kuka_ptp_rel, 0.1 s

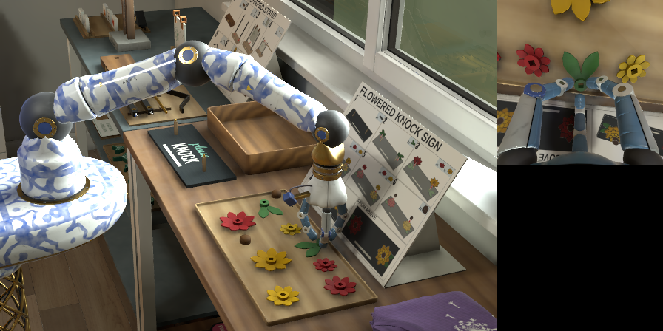R joints 16 65 -47 60 44 72 -123, 546 -365 28, 0 0 -100, 42 91 0, 24, tips 0 -20 146, 17 10 146, -17 10 146. Torso joints 474. Base. Camera -207 -1604 930, 38 81 -46, 91 -41 2

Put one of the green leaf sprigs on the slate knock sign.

GRIP(18.4)
SET_thumb({thumb_x 0.0, thumb_y 4.3, thumb_z -0.1})
SET_index({index_x -4.6, index_y -2.2, index_z -0.2})
SET_middle({middle_x 4.5, middle_y -2.2, middle_z -0.2})
